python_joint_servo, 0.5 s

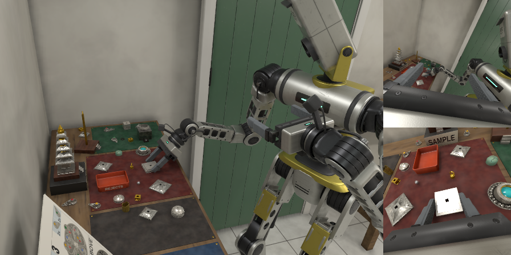R joints -13 14 26 113 -156 58 -6, 422 -430 16, 73 -16 -66, -21 -98 0, 57. L joints 58 31 -20 92 -50 84 -36, 420 88 441, -25 -97 -7, -96 24 12, 110. Torso joints 424. Base. Camera 998 485 750, -57 -68 -46, -78 62 6
right.servo_j([-0.223, 0.249, 0.454, 1.967, -2.720, 1.011, -0.113])
right.gripper.move(0.057)
left.servo_j([1.018, 0.540, -0.348, 1.612, -0.870, 1.469, -0.620])
left.gripper.move(0.110)
torso.move(0.424)
base.move(0.000, 0.000, 0.000)

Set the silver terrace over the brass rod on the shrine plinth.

right.servo_j([-0.131, 0.356, 0.535, 2.056, -2.692, 1.236, -0.021])
right.gripper.move(0.048)
left.servo_j([1.019, 0.539, -0.348, 1.612, -0.870, 1.469, -0.620])
